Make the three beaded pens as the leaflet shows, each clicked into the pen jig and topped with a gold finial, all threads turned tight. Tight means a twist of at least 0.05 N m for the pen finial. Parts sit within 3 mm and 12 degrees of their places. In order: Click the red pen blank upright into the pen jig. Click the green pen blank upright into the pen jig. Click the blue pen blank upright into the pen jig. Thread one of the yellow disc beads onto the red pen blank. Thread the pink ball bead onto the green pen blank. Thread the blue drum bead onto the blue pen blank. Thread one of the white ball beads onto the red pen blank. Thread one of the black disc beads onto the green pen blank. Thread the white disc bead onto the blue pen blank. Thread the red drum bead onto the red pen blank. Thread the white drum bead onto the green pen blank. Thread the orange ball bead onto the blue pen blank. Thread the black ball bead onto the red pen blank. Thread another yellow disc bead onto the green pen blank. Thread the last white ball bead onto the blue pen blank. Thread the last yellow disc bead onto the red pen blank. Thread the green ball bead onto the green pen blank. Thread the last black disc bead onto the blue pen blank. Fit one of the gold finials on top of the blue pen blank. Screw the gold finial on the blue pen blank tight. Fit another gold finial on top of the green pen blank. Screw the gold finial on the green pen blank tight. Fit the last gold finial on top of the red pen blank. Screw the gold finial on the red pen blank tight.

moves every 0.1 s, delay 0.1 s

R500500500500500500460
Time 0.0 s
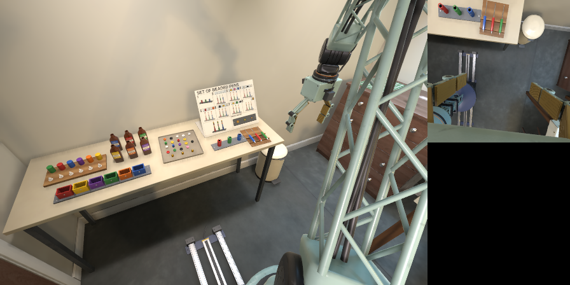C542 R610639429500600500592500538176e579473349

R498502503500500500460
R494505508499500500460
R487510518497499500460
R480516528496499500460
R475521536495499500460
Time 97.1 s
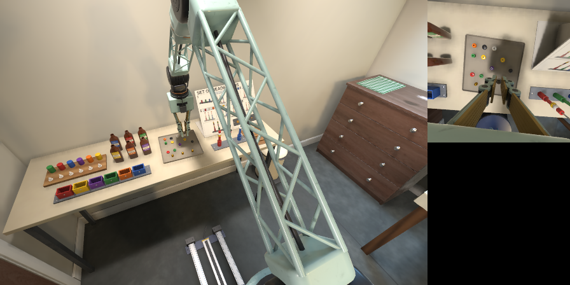C542 R460671461499600501594501534014e494507379

R548477507
R548477507
R548479507
R549481507
R550486507
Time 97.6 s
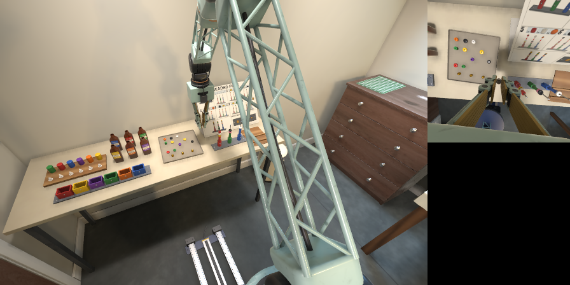C542 R486659464499600500594501534014e511498377

R551490507
R551495507
R550498507
R543500506
R535500505
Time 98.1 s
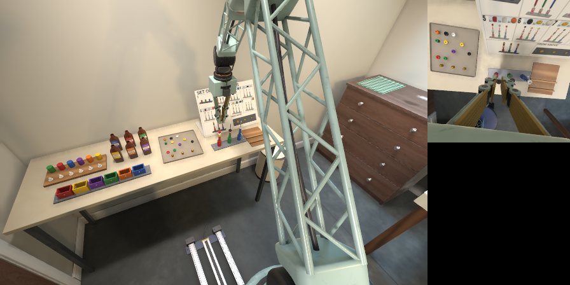C542 R513654468499600500594501534014e527495377

R524501503
R515501502
R506500501
hold
hold
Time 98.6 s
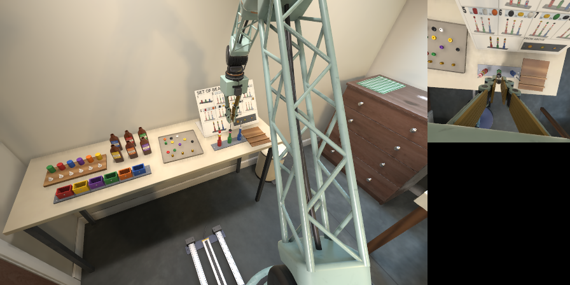C542 R525654469500600500594500534014e533495378

R500504500
R500509500
R500514500
R500516499
R500520500
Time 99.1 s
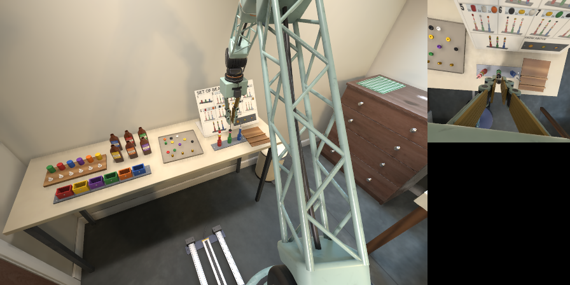C542 R525658469500600500594500534014e533497380

R500524500
R500522500
R500515500501500500510
R500506500501500500509
hold
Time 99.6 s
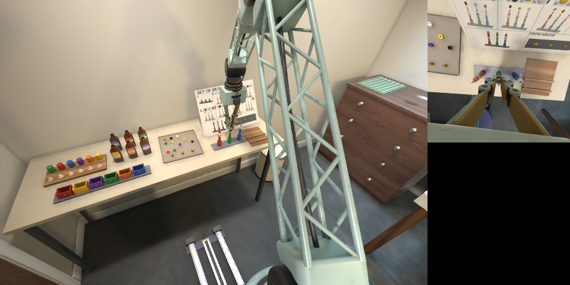C542 R525668469500600500594500534014e532502384

hold
hold
hold
hold
hold
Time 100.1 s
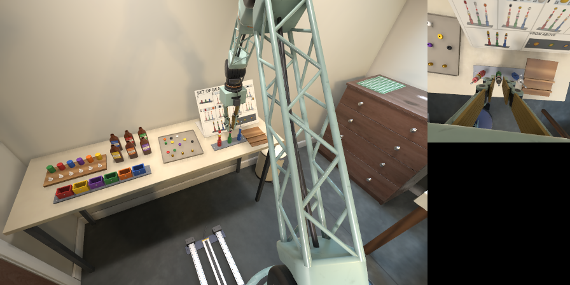C542 R525669469500600500594500534023e532502384

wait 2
R500493500
R500485500
R500474500
R498468500
R491470500
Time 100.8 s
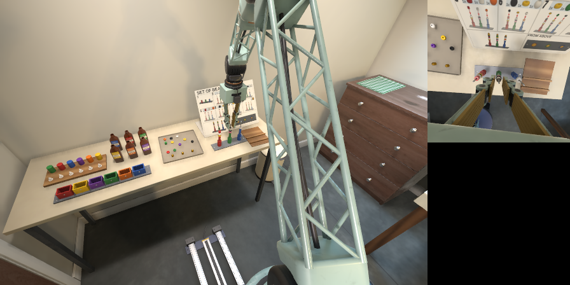C542 R525663469500600501594500534023e533499382

R481480501
R466492503
R453500503499500500503
R447506503
R446509503
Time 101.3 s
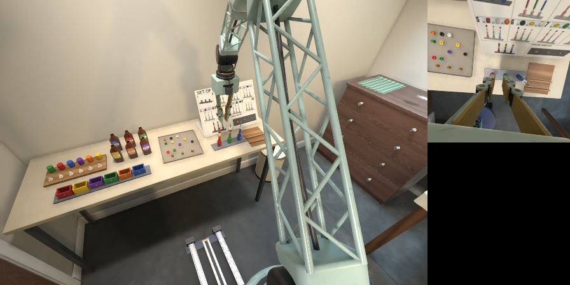C542 R514653470500600500594500534023e525496378

R447512503
R447516503
R448520503
R449521503
R449522503
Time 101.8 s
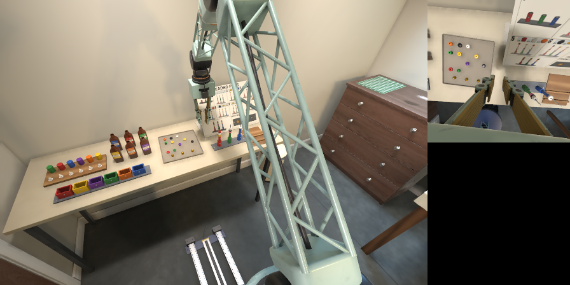C542 R483661472501600499594499534026e508505382

R449522503
R449522504
R450522503
R449522503
R449522503
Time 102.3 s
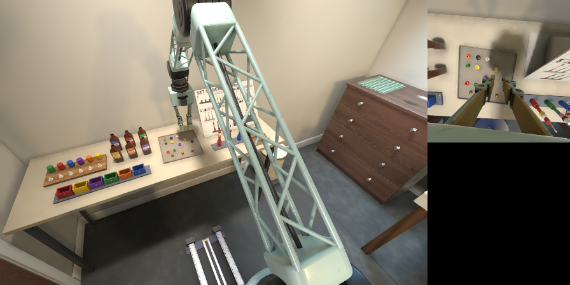C542 R456673473502600499594499534026e491518386

R450522503
R451521503
R457518503
R465516503
R476511502
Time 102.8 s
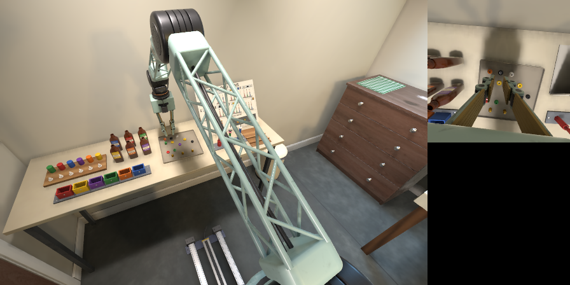C542 R430683475502600499594499534026e475535388

R485506502
R494502501
hold
hold
R500500500
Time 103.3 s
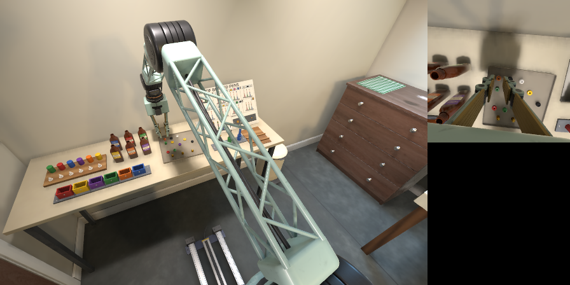C542 R422687475501600500594499534026e471539388

R500501500
R500505500
R500510500
R500515500
R500517500
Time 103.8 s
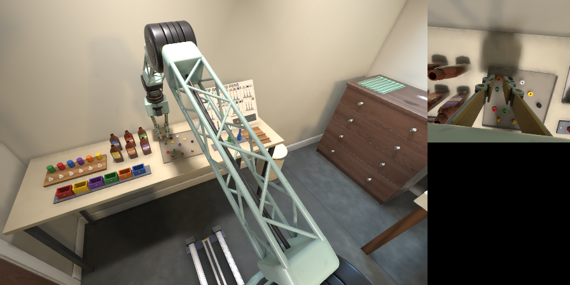C542 R422689475500600500594500534026e471540389

R500515500
R500510500
R500504500
hold
hold
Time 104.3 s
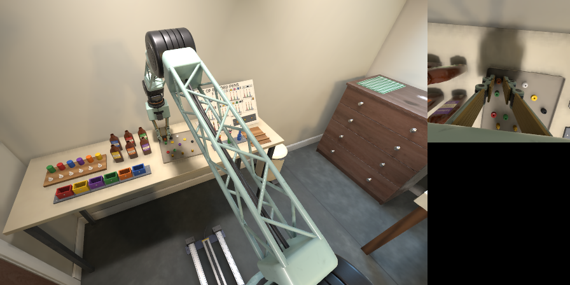C542 R422695475500600500594500534026e470544390

R500499500500500500486
hold
hold
hold
hold
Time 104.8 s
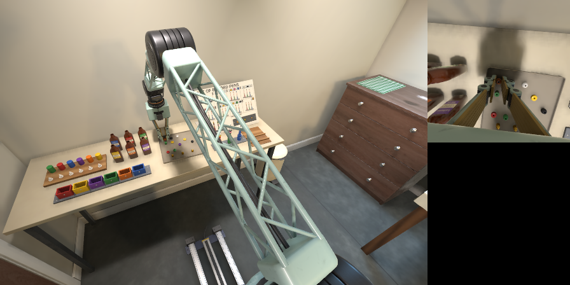C542 R422695475500600500594500534017e470544390

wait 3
R500494500
R502486500
R509476500
R518473500
R532474500
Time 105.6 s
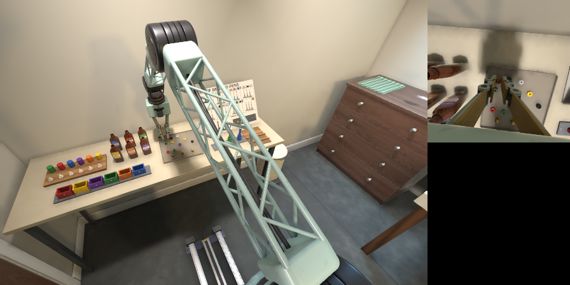C542 R425688475500600501594500534017e471540389

R545479500
R552482501
R554482501
R554482500
R554482500
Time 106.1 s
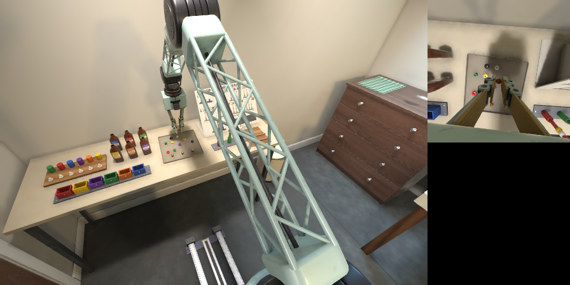C542 R449677475499600501594501534017e486524387

R554481501
R554481501
R553481501
R554482501
R554482501
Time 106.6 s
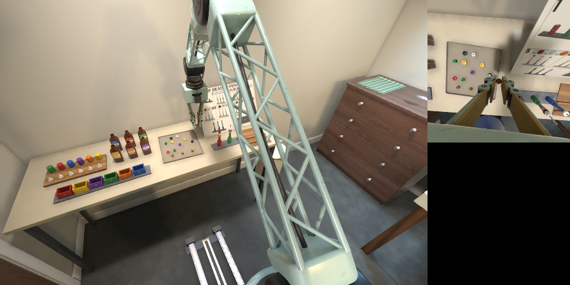C542 R478667476499600501594501534017e504511386

R554482501
R554482501
R554482501
R555485500
R555489500
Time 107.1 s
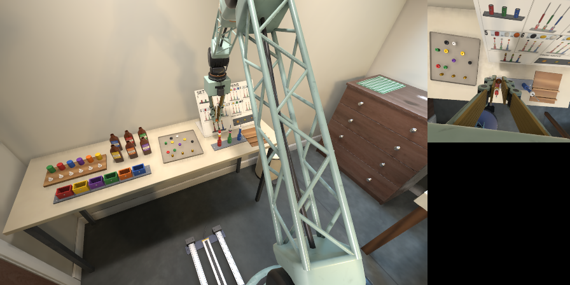C542 R507657476499600500594501534017e522502383

R555493502
R554495501
R548499501
R540500500
R527501500
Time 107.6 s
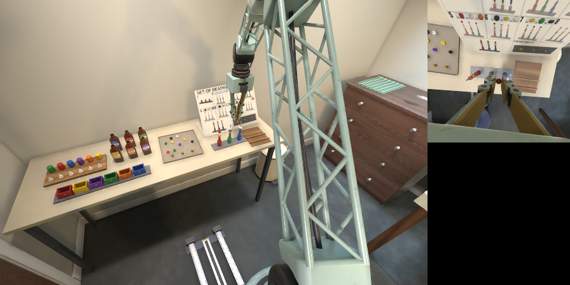C542 R535654476499600500594501534017e538499382

R516500500
R507500500
hold
hold
hold
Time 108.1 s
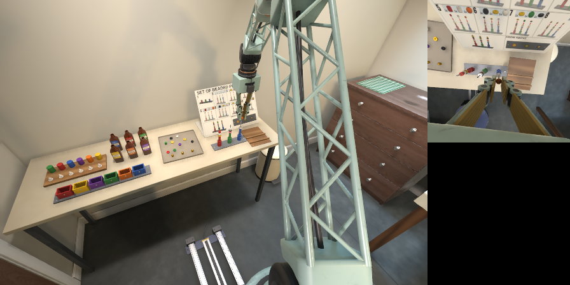C542 R541654476500600500594500534017e542499382

R500504500
R500509500
R500514501
R500516500
R500521500
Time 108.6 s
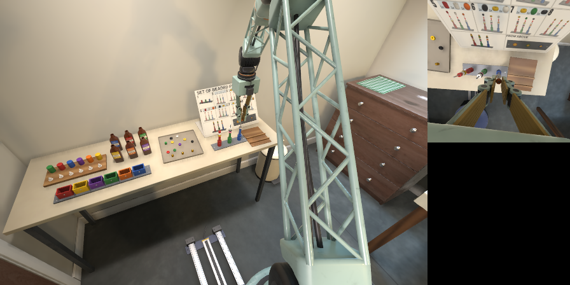C542 R541658476500600500594500534017e542500384

R500525500
R500522500
R500514500501500500510
R500505500501500500509
hold
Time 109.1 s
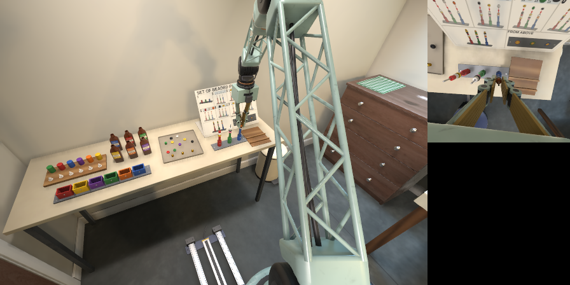C542 R541669476500600500594500534019e542506388

hold
hold
hold
R500493500
R500485500
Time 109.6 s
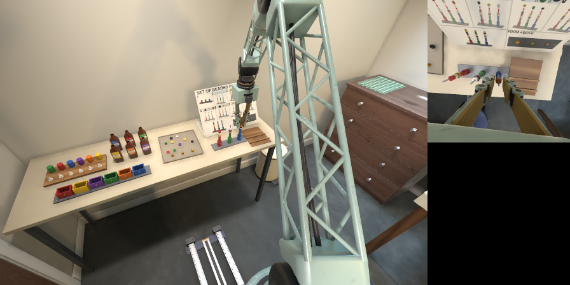C542 R541669476500600500594500534026e542506388

R500473500
R498467500
R490471499
R479481499
R465492497
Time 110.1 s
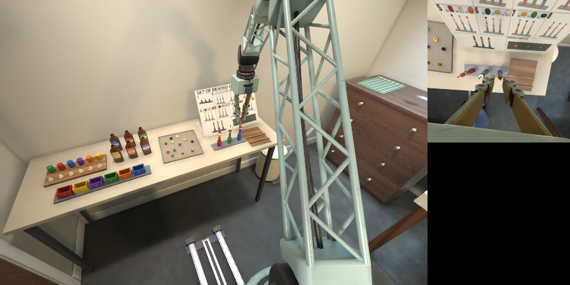C542 R538655476500600501594500534026e541499382

R454498496
R446501496
R445503496
R445506495
R446511495
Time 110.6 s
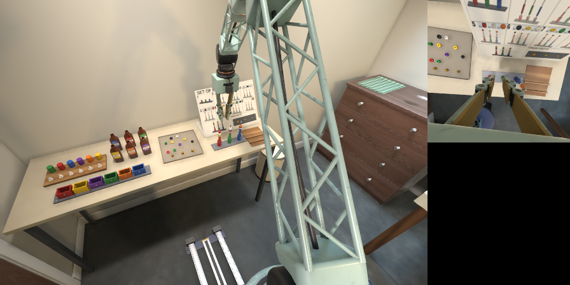C542 R512654474501600500594499534026e527498381

R450520495
R453528496
R457534497
R459537496
R460538497
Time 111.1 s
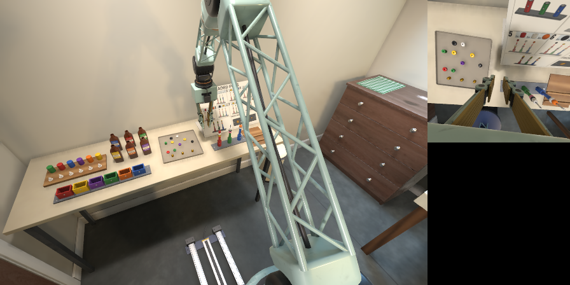C542 R487668472502600499594499534026e511506384

R461537497
R466533497
R473527497
R481518498
R489511499
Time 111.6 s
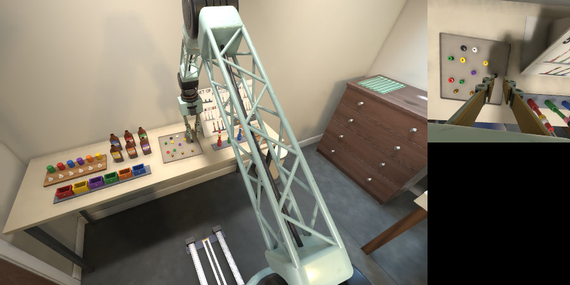C542 R469685470501600499594499534026e497519389

R495505500
hold
hold
hold
R500505500
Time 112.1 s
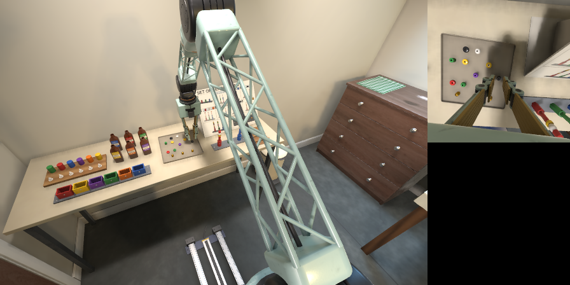C542 R466687470500600500594500534026e496521389

R500510500
R500515500
R501517500
R500515500
R500510500
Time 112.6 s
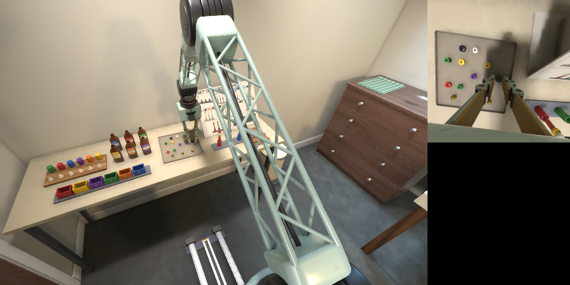C542 R467693470500600500594500534026e495524391

R500503500
hold
hold
R500500500500500500487
hold
hold
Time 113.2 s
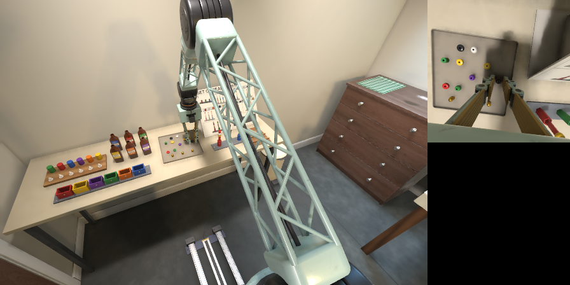C542 R467695470500600500594500534026e495526392

hold
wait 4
R500494500
R501487500
R504476499
R510468498
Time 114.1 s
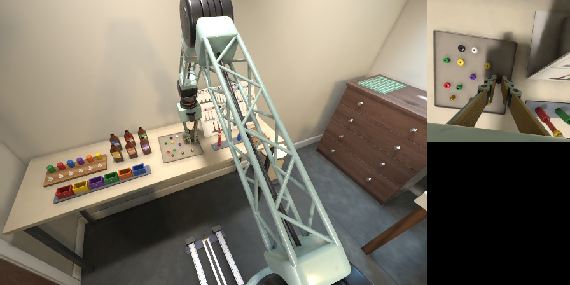C542 R467692470500600500594500534017e495524391

R520463496
R529462495
R534463495
R535462494
R536464494
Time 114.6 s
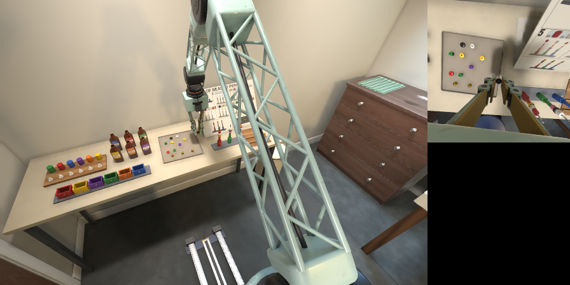C542 R476676468500600501594500534017e504509384

R537465493
R539470493
R540477493
R538486494
R532493494
